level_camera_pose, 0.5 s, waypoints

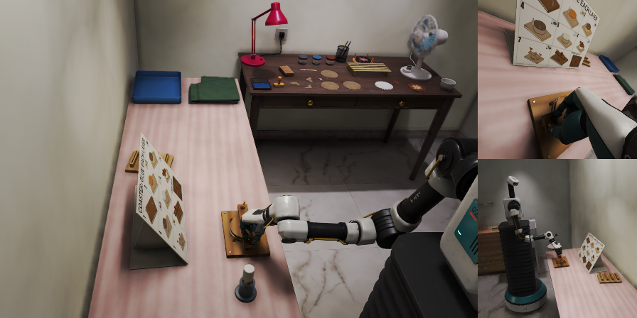R 117 1007 887, -1 100 -2, -77 1 64, 8, tips 15 31 125, 15 63 125, 6 44 74, -10 40 66, -21 39 59. Base. Camera 1079, 5 61 79, 100 -8 0
R529752472499600498423501564008t500500500i500500500m500500500r500500500l500500500 B500500500

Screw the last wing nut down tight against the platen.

R529752472499600499474501597007t501500500i499499500l500500499
